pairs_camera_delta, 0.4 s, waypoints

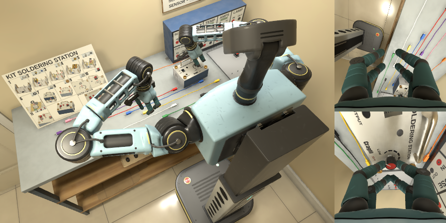R 175 -273 1191, 41 37 84, -38 -77 52, 16, tips 19 -15 130, 19 18 130, -19 6 130, -19 -4 130. L -79 -19 902, 6 54 84, -72 -56 41, 21, tips 18 18 131, 19 -19 131, -19 -19 131, -19 19 131. Base. Camera 963, -5 -54 -84

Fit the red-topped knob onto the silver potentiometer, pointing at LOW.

R: position x=+0 y=+1 z=+2 grip=-15 thumb thumb_x=+0 thumb_y=+17 thumb_z=-7 index index_x=+0 index_y=-29 index_z=-15 middle middle_x=+0 middle_y=-25 middle_z=-16 ring ring_x=+0 ring_y=+25 ring_z=-16 | L: position x=+0 y=+0 z=+0 rotation rx=+0.0 ry=+0.0 rz=+0.0 index index_x=+0 index_y=+0 index_z=+0 middle middle_x=+0 middle_y=+1 middle_z=+0 ring ring_x=+0 ring_y=+0 ring_z=+0 | base forward=+0 left=+0 turn_left=+0.0
